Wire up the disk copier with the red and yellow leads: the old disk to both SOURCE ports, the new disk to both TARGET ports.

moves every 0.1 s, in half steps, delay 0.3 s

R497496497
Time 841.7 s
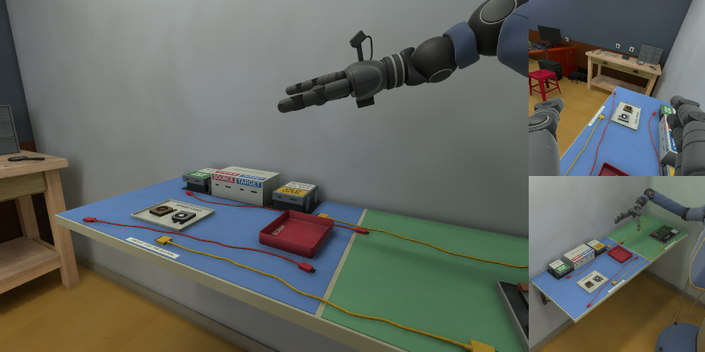C515 R513500392406527520518488598152t500408677i515590678m485590678e626521280

R497498497
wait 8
R499490498
R499476498e503480497
R499462498e503464497
R497452497e500454498
R495456497e501456496
R496464499e501460494
R499480498e501476494
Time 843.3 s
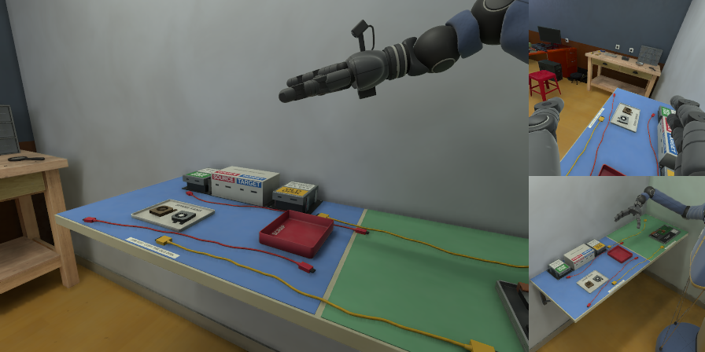C515 R513495392406527520518488598152t500408677i515590678m485590678e626518280

hold
hold
hold
hold
hold
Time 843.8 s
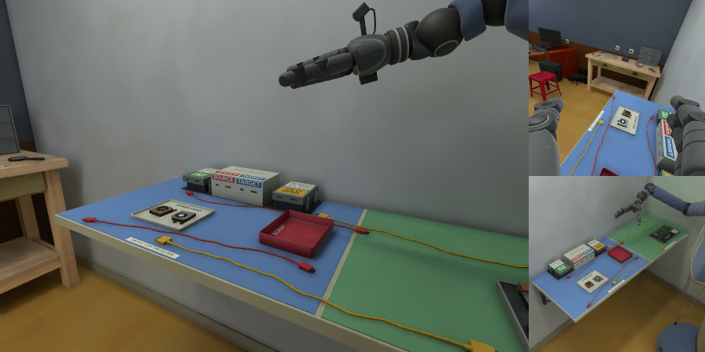C515 R513489392406527520518488598152t500408677i515590678m485590678e626510280

B503504500
B507512500
B513522500
B519531501
R491498502 B524540501
B528547501
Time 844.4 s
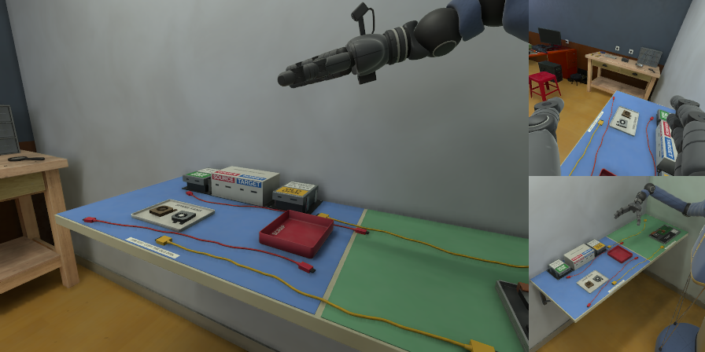C515 R512489393406527520518488598152t500408677i515590678m485590678e624510282

B531553501
B534556501
B535558501
B535559501
B534558502
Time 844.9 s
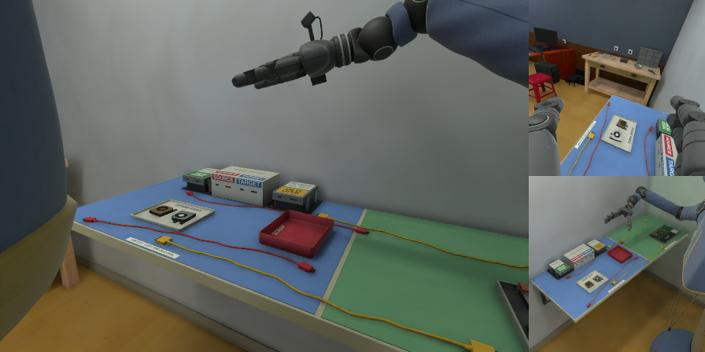C515 R489489407406527520517488598152t500408677i515590678m485590678e602510296

B533555502
B531551501
B527544501
B522537501
B517528501
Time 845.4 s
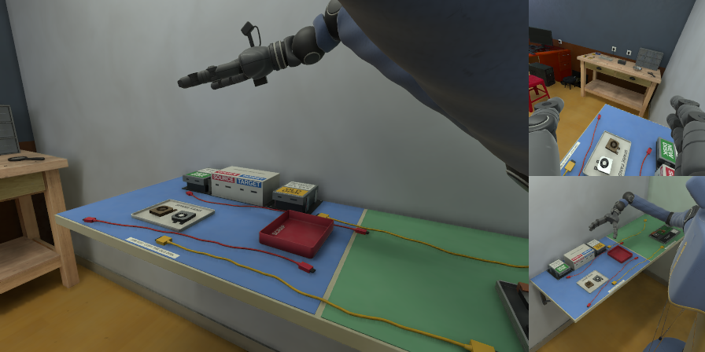C515 R458489426406527520517488598152t500408677i515590678m485590678e572510314

B511519500
R499496496 B505509500
hold
hold
hold
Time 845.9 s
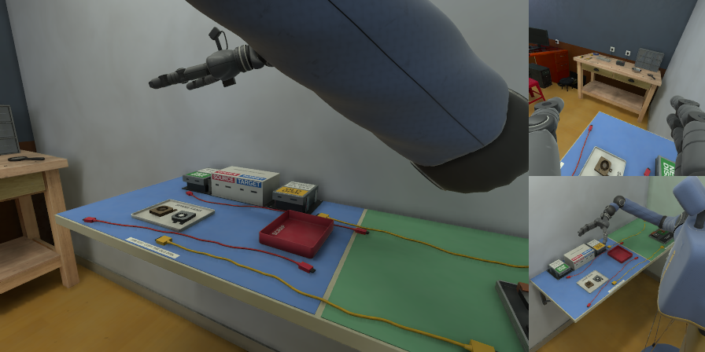C515 R440489436406528519517488598152t500408677i515590678m485590678e555510324

hold
hold
hold
hold
hold
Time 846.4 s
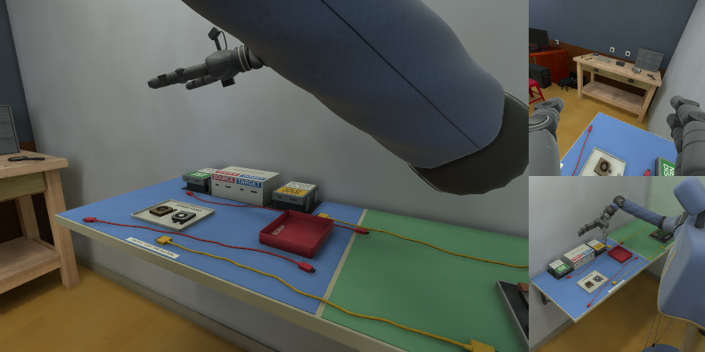C515 R440489436406527519517488598152t500408677i515590678m485590678e554510325

R504500499499492496500t500506500i500494500m500494500
R515504500500486492500t500512500i500488500m500488500
R524508502499478489500t500511500i500489500m500489500e507462547
R527510501497472487500t500509499i500490499m500490499e503456563
R529508501500470485500t500507499i500490499m500490499
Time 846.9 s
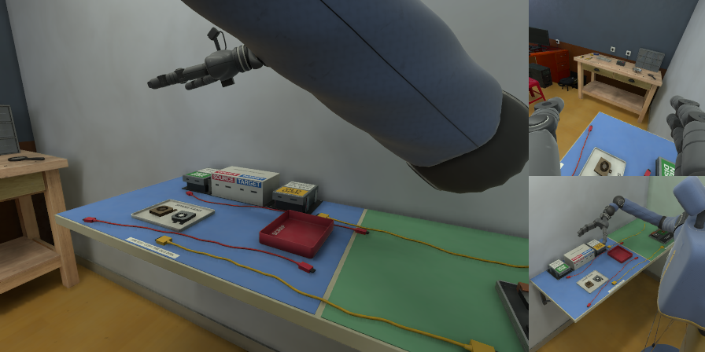C515 R440489436406528517515488598152t500410677i515589678m485589678e554509327

R527508501500472485500t500506500i500489500m500489500
R525508498500476485500t500506500i500488500m500488500e506436557
R519504499501480488500t500507500i500488500m500488500e512428542
R515502498502484490500t500508500i500488500m500488500e519420530
R513504497502486490500t500508500i500488500m500488500e519422523
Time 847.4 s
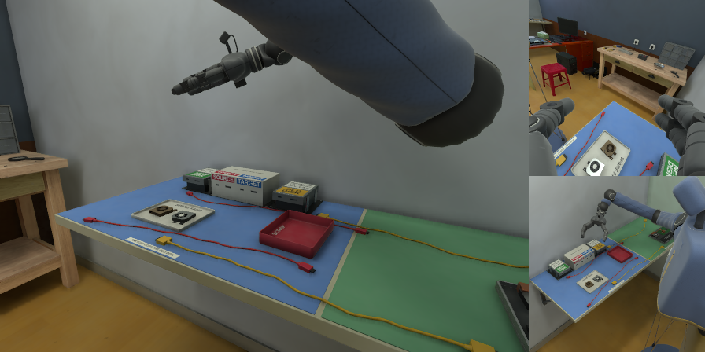C515 R448493437408538496491488599122t500425677i515570678m485570678e555497341

R513504499502486490500t500508500i500488500m500488500e514424524
R513502499502486492500t500509500i500488495m500488495e513422524
R512502501502488492500t500510500i500488490m500488490e509428523
R511504499501488494500t500510500i500487483m500487483e505436520
R509502498501488494500t500509500i500489487m500489487e503434521
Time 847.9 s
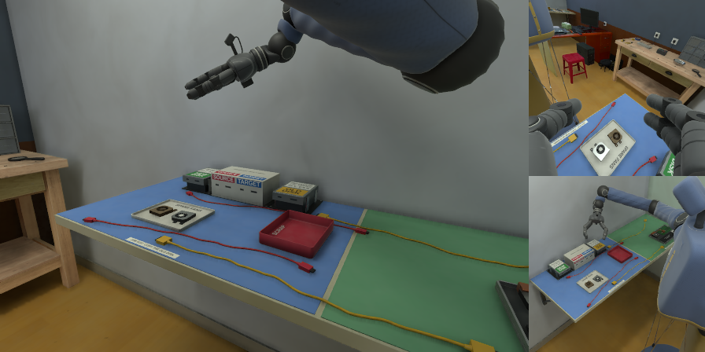C515 R453495437413546483475488596093t500437677i515552678m485552678e559479349

R511502499502490492500t500511492i500490492m500490492e502436525
R509500498502490492500t500512488i500496498m500496498e498440522
R509504498502488492500t500512484i500494499m500494499e494436523
R511502499501488494500t500512489i500496500m500496500e493434527
R511502499503488495500t500509494e493438527
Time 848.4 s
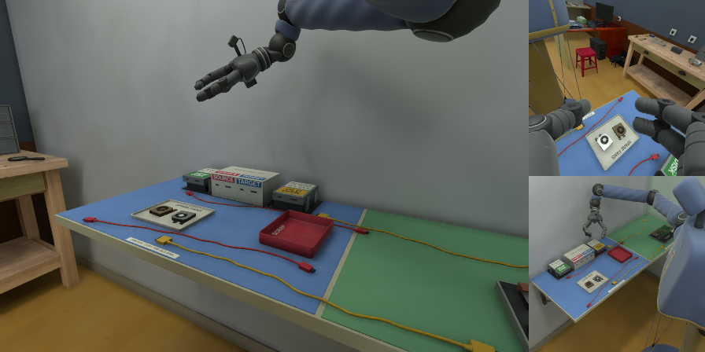C515 R457497437418550474464489593058t500452675i515532661m485532661e560461354

R511502499504488493500t500507498e489436526
R509504498502488492500t500496503i500498499m500498499e486432530
R509502498502488492500t500496502i500499500m500499500e482434531
R511504499504486493500t500503499i500501500m500501500e477432533
R515504498504484491500i500501500m500501500e472428538
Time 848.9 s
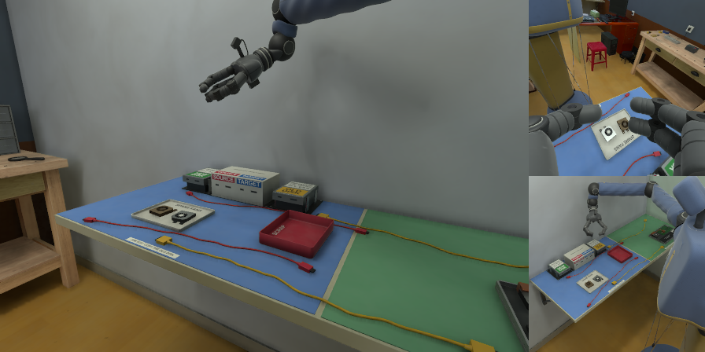C515 R460499437423555466454489588035t500469659i515526660m485526660e559444359

R515506498504482491500e469426540
R515504498504482491500e465428541
R519506499507480489500e456416545
R523510500509474488500e441404555
R527510499510470486500e431402559
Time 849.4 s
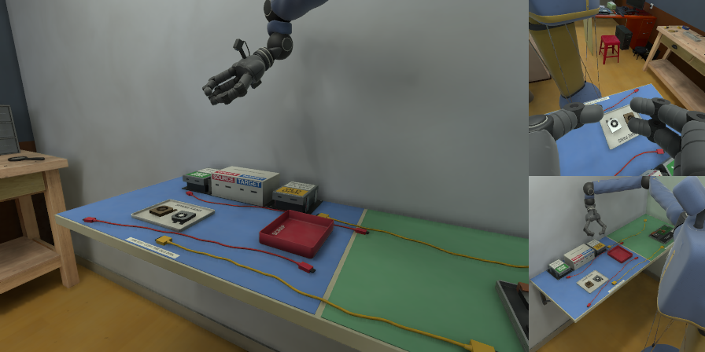C515 R465501437432560458442490581033t500471659i515526660m485526660e554426366

R529512499512466486500e428412558
R533514498512464486500e422416557
R535516499514464485500e422416548
R535514499514464485500e426422539
R536514497516464487500e440444532
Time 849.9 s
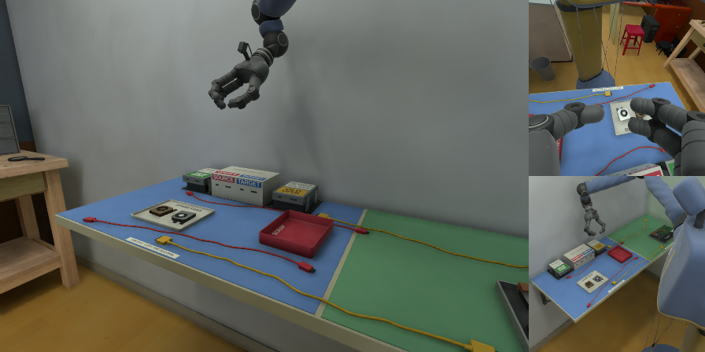C515 R472505437448569449424490564032t500472659i515526660m485526660e541404377

R536518497515464489500e459470523
R538520495515464489500e478488515
R540520496517466492500e492498506
R542520496516466494500e502502499
R545520495516464494500e510508494
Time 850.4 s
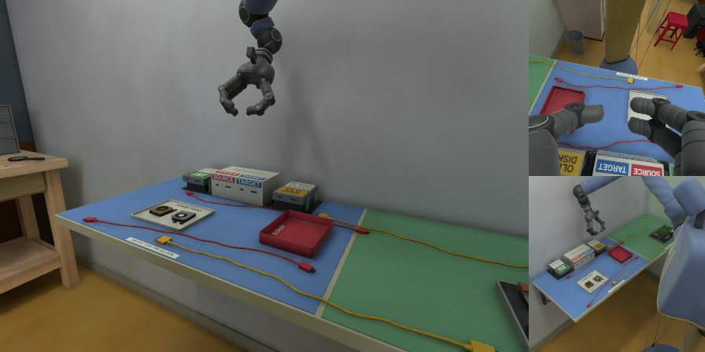C515 R483510438472580446407491536032t500472659i515526660m485526660e527387384

R545520495518464494500e515506489
R549522496518466494500e523508481
R553522495517466496500e529514476
R555524495517466498500e534518473
R559528494518466501500e542522465
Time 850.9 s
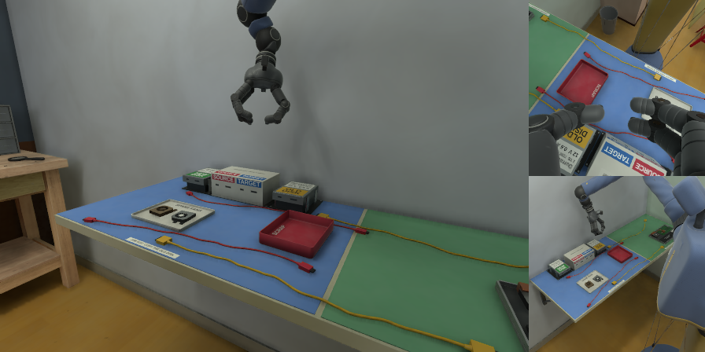C515 R496516437492588453400493503032t500472659i515526660m485526660e529387381

R563528495518466501500e548528458
R569530495518464502500e553536454
R573532496518464502500e554540450
R576534494517466504500e555542444
R576538492516466504500e561560439
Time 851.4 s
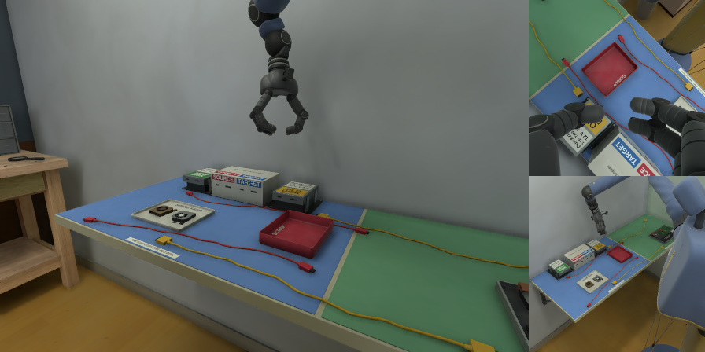C515 R512524437504594467404494472032t500472659i515527660m485527660e539390372

R576540494517466506500e567580432
R576546494517466506500e565592430
R576558494515466508500e559596430
R572572493515466508500e543582445
R561588495514468510500
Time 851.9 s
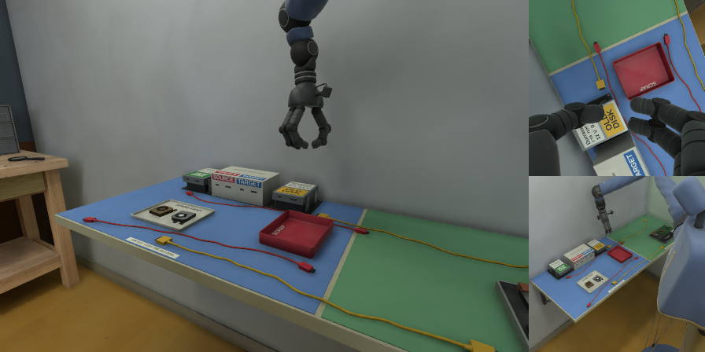C515 R532534438507598483418496443032t500472659i515527660m485526660e555404356

R546598497513472507500
R527596499509482506500
R511582499505488503500
R500562498506492501500
R499540498e504536499
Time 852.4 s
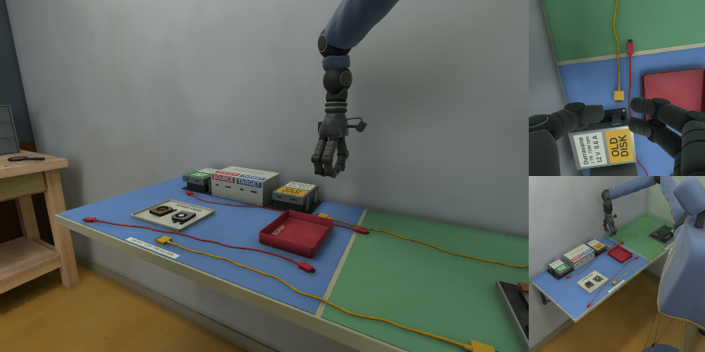C515 R550555437501600496439497421032t500472659i515527660m485526660e565422343

R497518497
hold
hold
hold
hold
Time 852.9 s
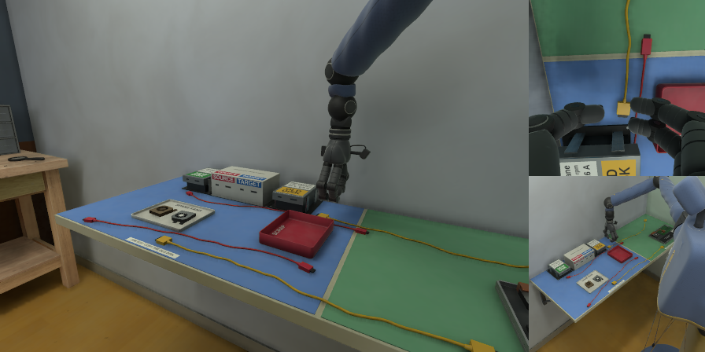C515 R552570437500600498444498417032t500472659i515527660m485527660e566430343

hold
R497494497
R495492497
hold
hold
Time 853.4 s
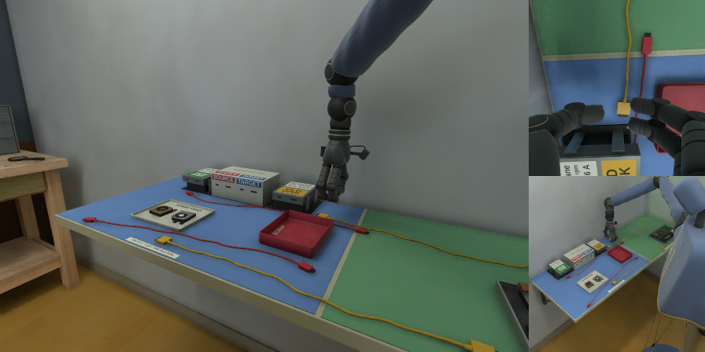C515 R552570438500600499444499417032t500472659i515527660m485526660e566430343

hold
R496514493497498503500e498520510
R495530486495496505500e497530514
R497542481493494504500e496536516
R496542483495494503500e497540512
R494540484495496503500e497542512
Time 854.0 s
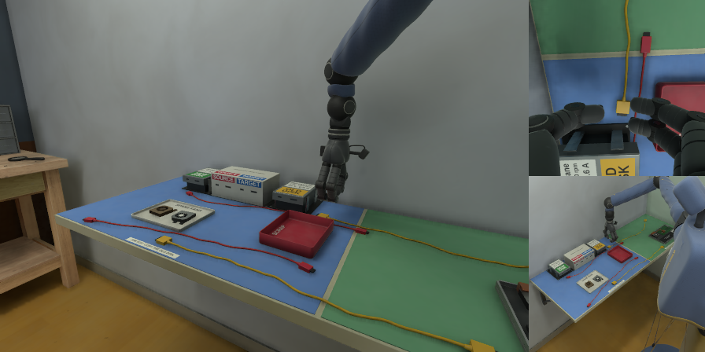C515 R551571437499600498444498417032t500472659i515527660m485526660e566431344

R495534488498496501500e496538509
R497524495
R499516498500500500500
R498506500
hold
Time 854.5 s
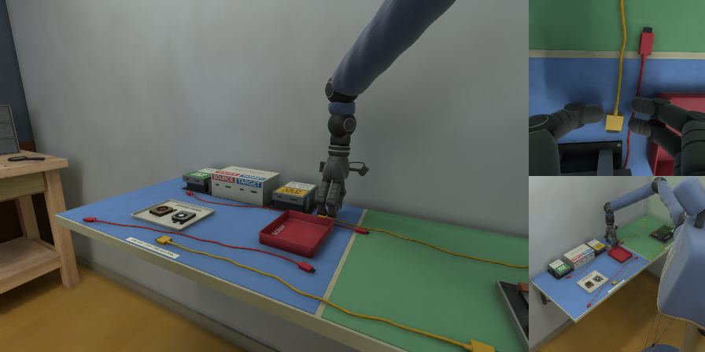C515 R550582433496600493448492415032t500472659i515527660m485527660e566440345

hold
hold
hold
R497500497
R497502497502500500500
hold
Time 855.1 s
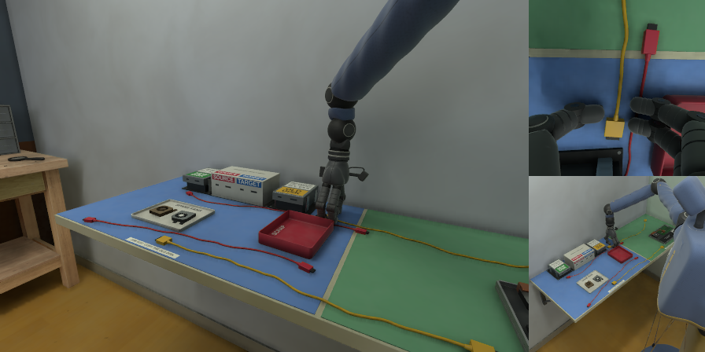C515 R550585433496600493448492415032t500472659i515526660m485526660e566442346

hold
hold
Rt500504500i500495500m500495500
hold
hold
Rt500503500i500495500m500495500
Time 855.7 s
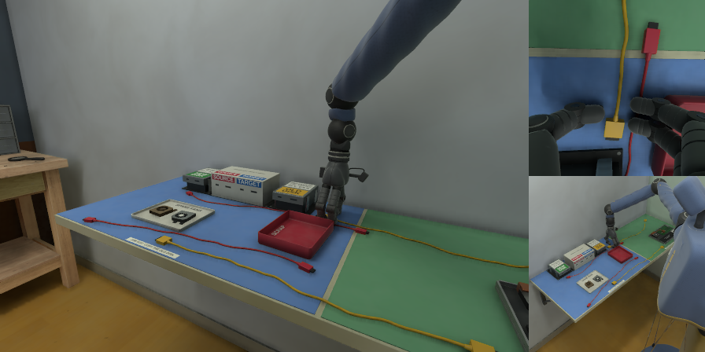C515 R550586433495600494448492415032t500472658i515526660m485526660e566442346

Ri500495500m500495500
Rt500502500
Rt500503500i500495500m500495500
Rt500504500i500495500m500495500
Rm500495500
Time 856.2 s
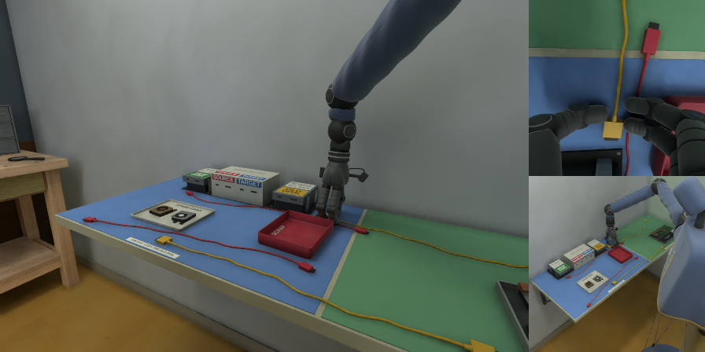C515 R550586433495600494448492415019t500477658i515519660m485519660e566442346

Rt500504500i500495500m500495500
Rt500504500i500495500m500495500
Rt500504500i500495500m500499500
Rt500499500i500495500m500501500
Ri500495500
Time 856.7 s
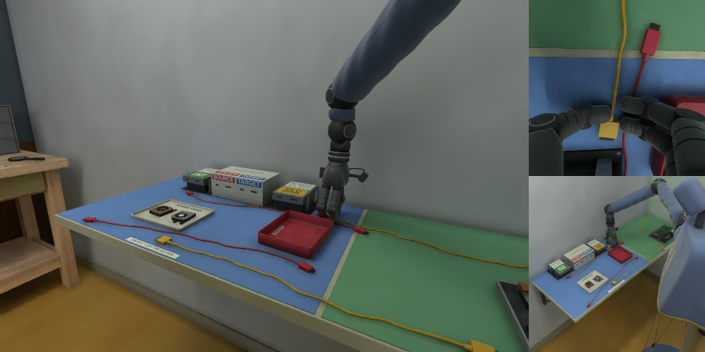C515 R550586433495600494448492415009t500482658i515512660m485514660e566442346

Ri500495500
Rt500501500i500501500
Rt500504499i500499499m500497499
hold
Rt500504499
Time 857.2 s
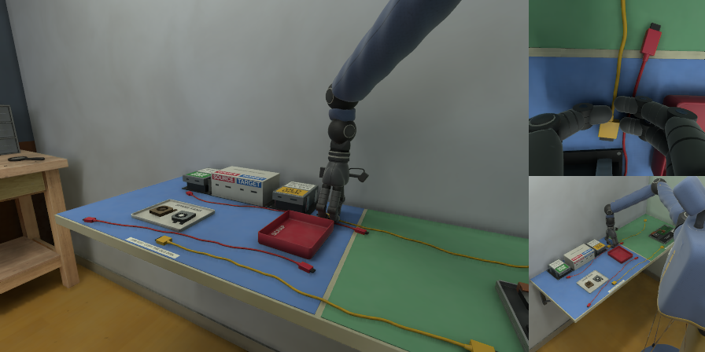C515 R550586433495600494448492415006t500482658i515505660m485515660e566442346

hold
hold
hold
Ri500498499
hold
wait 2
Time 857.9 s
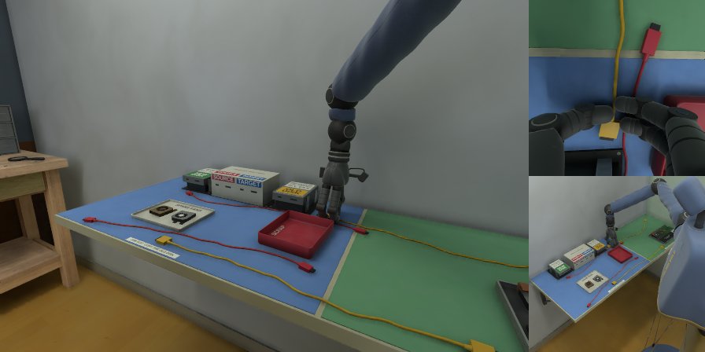C515 R550586433495600494448492415003t500484658i515505660m485515660e566442346

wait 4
Rt500502499i500501500m500498500
Rt500496500i500509501m500503500
Rt500490501i500516500m500509500
Rt500488502i500519500m500511500
Rt500489502m500511501
Rt500491502m500508500
Rt500493502m500503500
Rm500500501
Rt500496500m500499500
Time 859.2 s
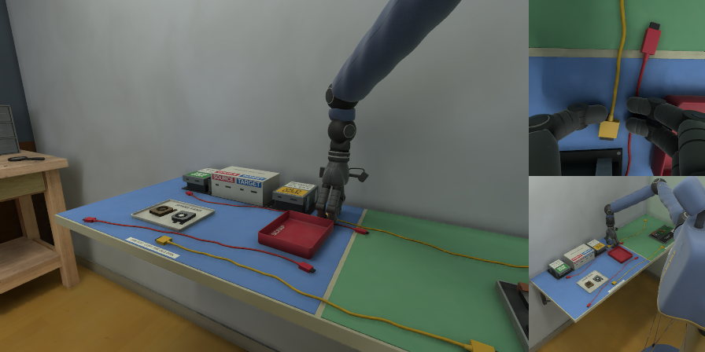C515 R550585433495600494448492415027t500475659i515524660m485525660e566442345

Rm500499500
Rt500498501m500499500
hold
Rt500500501m500499500
Rt500500501
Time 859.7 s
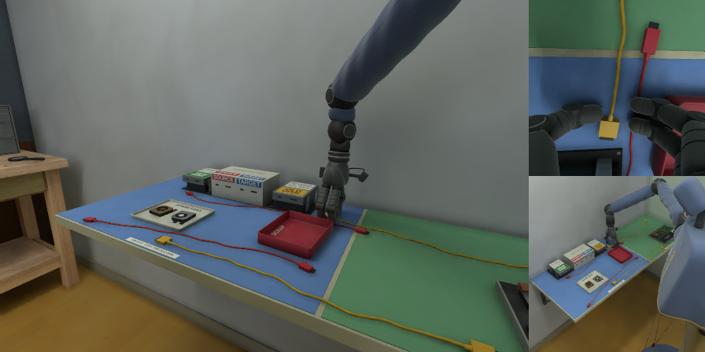C515 R550586433495600494448492415035t500470658i515526660m485527660e566442345

Rm500499500
Rt500501501
hold
R498490500t500501501m500499500
R498476500t500501501
R500474502500504500500t500501500
R503490505500506500500m500501500
R503508505
R500516502500502500500
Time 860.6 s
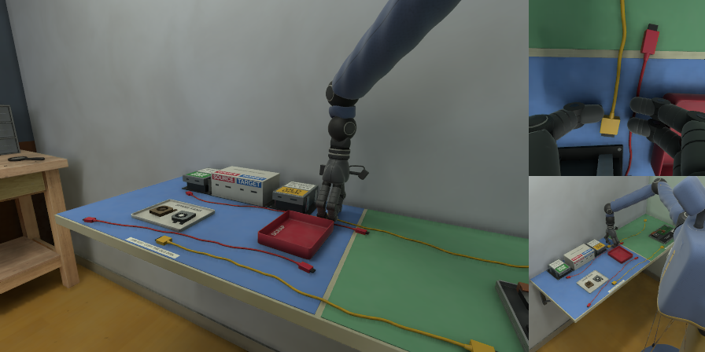C515 R550583434495600494448492415032t500471659i515526660m485526660e566442345

R498512500
hold
hold
hold
hold
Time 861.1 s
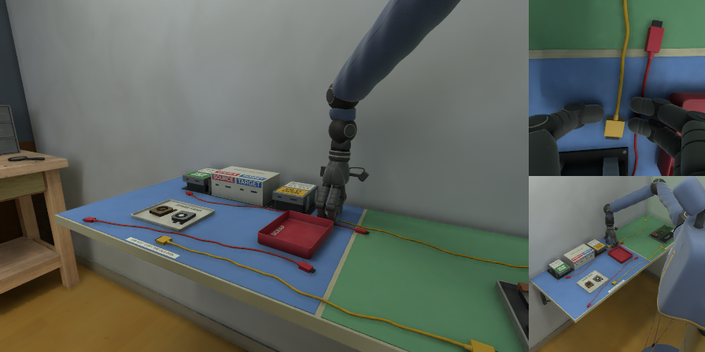C515 R551585435495600494446492416032t500472659i515526660m485527660e565442346

hold
hold
R500498498
Rt500501500
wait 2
Rt500505500i500495500m500495500
Rt500504500
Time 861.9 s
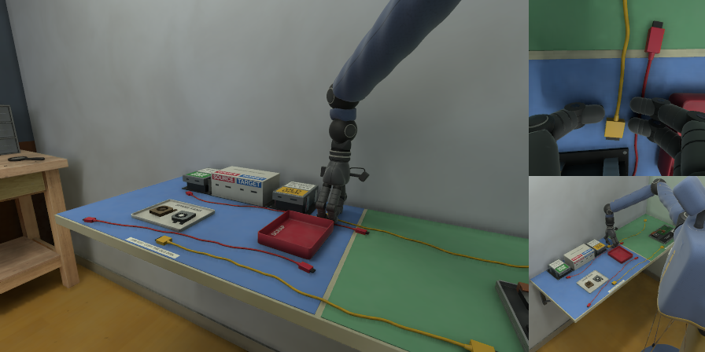C515 R551585435495600494446492416031t500473658i515526660m485527660e566442346

Rt500504500i500495500m500495500
Rt500503500i500495500m500495500
Ri500495500m500495500
Rt500502500i500495500m500495500
Rt500503500i500495500m500495500
Rt500504500i500495500m500495500
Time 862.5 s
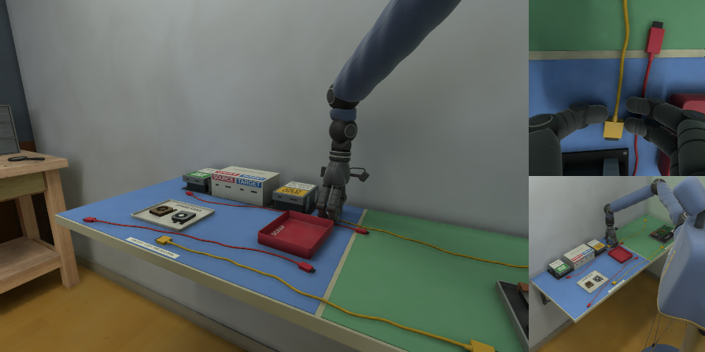C515 R551586435495600494446492416020t500478658i515520660m485520660e566442346

Rt500504500i500495500m500495500
Rt500504500i500495500m500495500
Rt500499500i500495500m500500499
Ri500495500m500500499
Ri500495500
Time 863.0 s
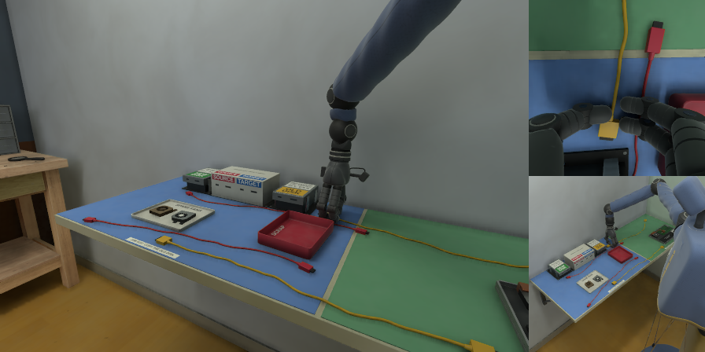C515 R551586435495600494446492416009t500482659i515513660m485514661e566442346

Ri500495500
Ri500495500
Rt500504499i500499499m500497499
Rt500505499i500499499
Rm500497499
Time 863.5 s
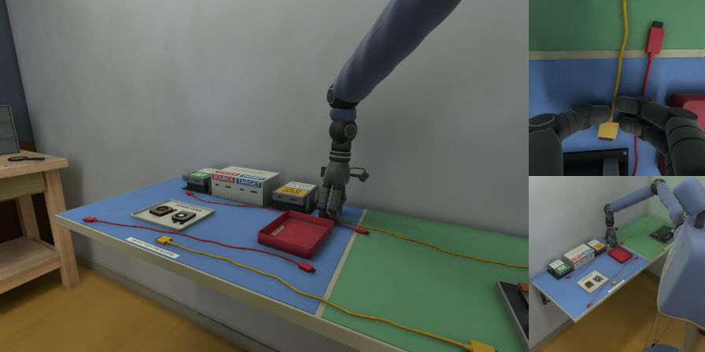C515 R551586435495600494446492416006t500481658i515505660m485514660e566442346

Rt500504499i500499499
Rm500496499
hold
Ri500498499
Rt500504498
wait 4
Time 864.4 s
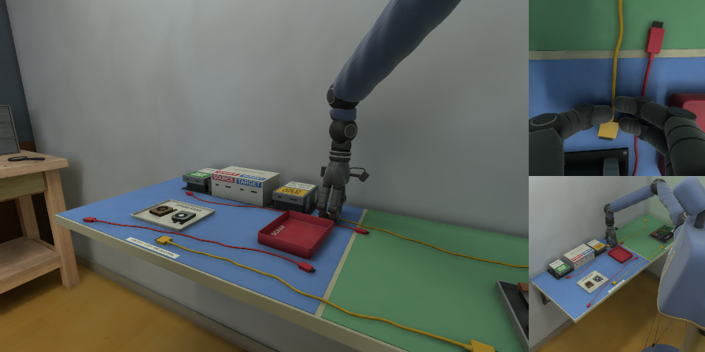C515 R551585435495600494446492416003t500484659i515504660m485514660e566442346

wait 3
R495476497500504500500
R489450495500510500500
R472424495498522500500
R454410493498532500500
R440408491498536500500e506478483
R432416493500538500500e503480488
R425426495498538500500e500482500
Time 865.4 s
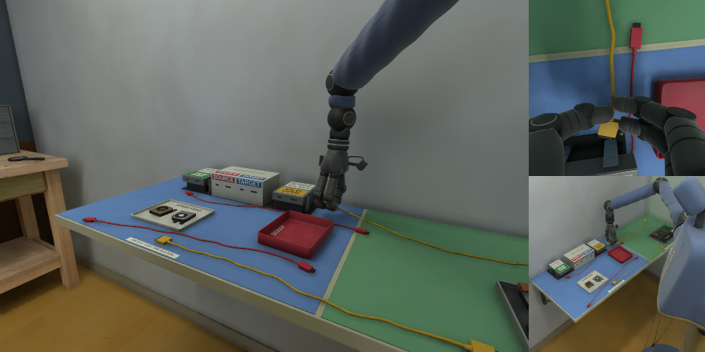C515 R548575434495600494437492423003t500484659i515504660m485513660e567440343

R420436496498538500500
R415448501502538500500
R408458506504540499500
R403468508504540499500
R400476512504538499500e487492534
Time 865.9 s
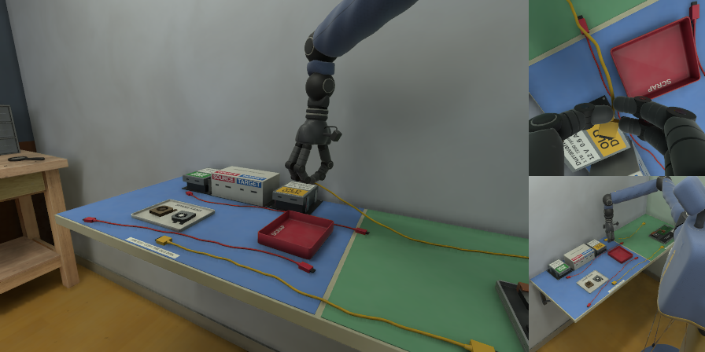C515 R529556433494600497414493449003t500484659i515504659m485513660e568435339

R400488512501538502500e483492543
R408500514499538504500e479498550
R414516515497538505500e476506556
R420534515492538506500e472512561
R428552515495538505500
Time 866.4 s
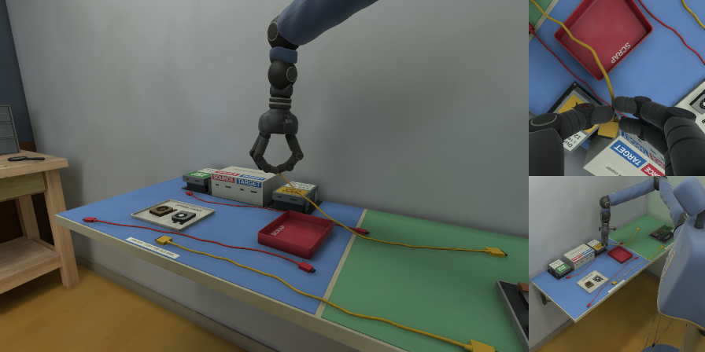C515 R504550436495600502402495482003t500484659i515504659m485513660e566433346

R436564517497538503500
R447568515500536502500
R456562518502530500500
R477552519502522500500
R491536518502516500500e486518521
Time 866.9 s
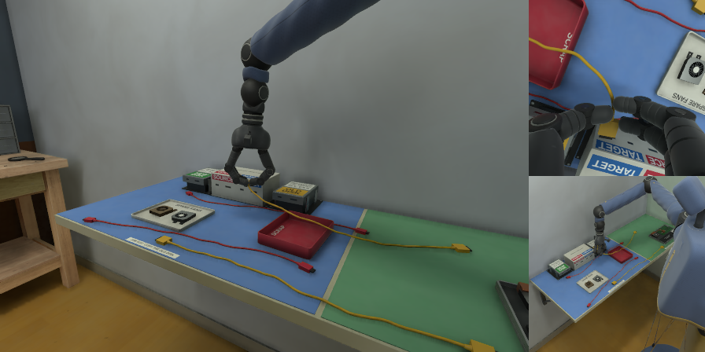C515 R485563440492600499402492517003t500484659i515504659m485513660e558437362

R501518513
hold
hold
hold
hold
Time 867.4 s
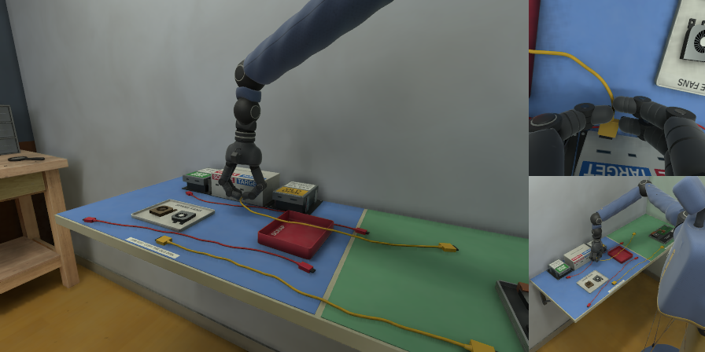C515 R482574445492600501406492532003t500484659i515504659m485513660e553443369

hold
R501496504503500497500
R503496511504500493500
R504494516504498491500
R504496516504498491500
R503498511504500493500
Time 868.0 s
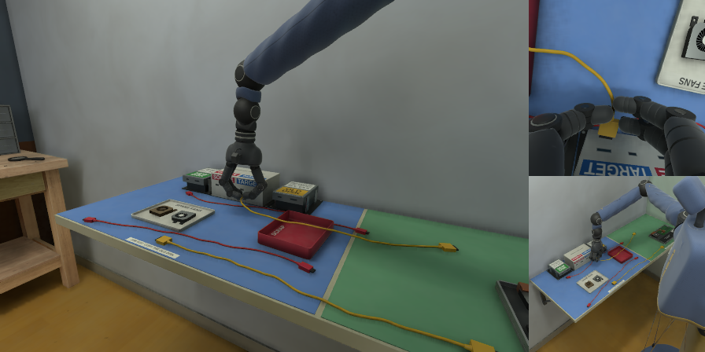C515 R482574445493600502405493532003t500484659i515504659m485513660e553443369

R504498507503500495500
hold
hold
hold
R498498501
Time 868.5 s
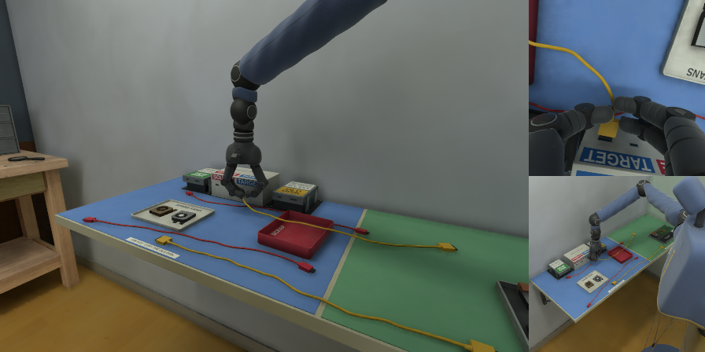C515 R484574449499600505405498531003t500484659i515504659m485513660e551442372

R499500504498500500500
R501500504
R499498504
R500498502
R500498502
hold
